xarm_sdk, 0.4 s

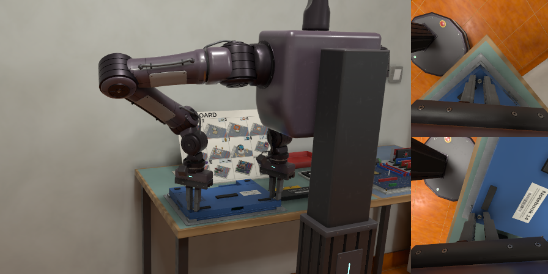R 233 -22 45, 0 0 -100, 90 43 0, 14. L 233 277 45, 0 0 -100, 74 67 0, 14. Base. Camera -906 702 570, 90 -36 -24, -37 -93 2
right.set_servo_cartesian([232.7, -21.8, 45.0, 179.9, 0.0, 115.3])
right.set_gripper_position(110)
left.set_servo_cartesian([232.7, 276.5, 45.4, -180.0, -0.1, 132.3])
left.set_gripper_position(110)
base.move(0.0, 0.0, 0.0)

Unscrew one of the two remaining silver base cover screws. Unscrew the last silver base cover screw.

right.set_servo_cartesian([231.4, -21.8, 45.5, 180.1, 0.1, 76.1])
left.set_servo_cartesian([233.5, 276.9, 45.3, -179.8, 0.0, 93.1])
left.set_gripper_position(175)
base.move(-0.1, -0.1, 0.0)
